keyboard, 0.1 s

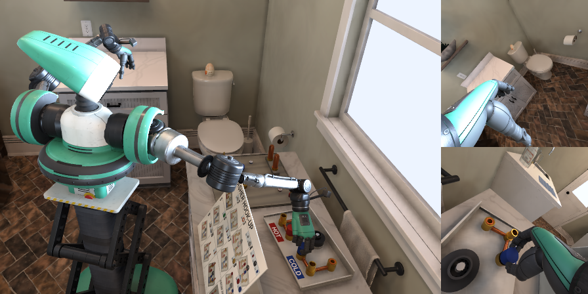R 343 1008 873, -1 100 0, 14 0 -99, 27, tips 15 25 124, 24 67 125, 6 66 125, -10 43 56, -22 42 51. L -394 647 1535, 0 100 0, -22 0 -97, 96, tips 15 12 123, 21 -106 124, 4 -106 125, -13 -107 122, -28 -104 102. Base. Camera 1884, 3 56 83, 100 -4 0

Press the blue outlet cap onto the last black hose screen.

R> x15
